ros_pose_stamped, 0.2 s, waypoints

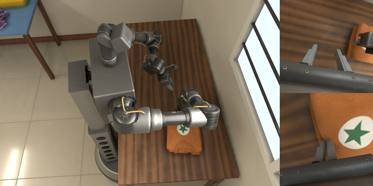R 418 -90 59, 0 0 -100, -23 -97 0, 7. L 393 98 187, 42 -16 -89, -22 -97 7, 50. Base. Camera 95 -693 1427, 6 53 -85, 98 -18 -4
right_pose: {position: {x: 0.4183, y: -0.0896, z: 0.0587}, orientation: {x: -0.993, y: 0.117, z: 0.001, w: 0.001}}
right_gripper: {position: 0.0067}
left_pose: {position: {x: 0.3927, y: 0.0982, z: 0.1870}, orientation: {x: 0.968, y: -0.098, z: 0.223, w: 0.060}}
left_gripper: {position: 0.0503}
base: {forward: 0.0000, left: 0.0000, turn_left: 0.000}

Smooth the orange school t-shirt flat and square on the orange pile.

right_pose: {position: {x: 0.4178, y: -0.0927, z: 0.0561}, orientation: {x: -0.993, y: 0.117, z: 0.002, w: 0.003}}
right_gripper: {position: 0.0037}
left_pose: {position: {x: 0.3926, y: 0.0979, z: 0.1876}, orientation: {x: 0.968, y: -0.098, z: 0.223, w: 0.059}}
base: {forward: 0.0000, left: 0.0000, turn_left: 0.001}
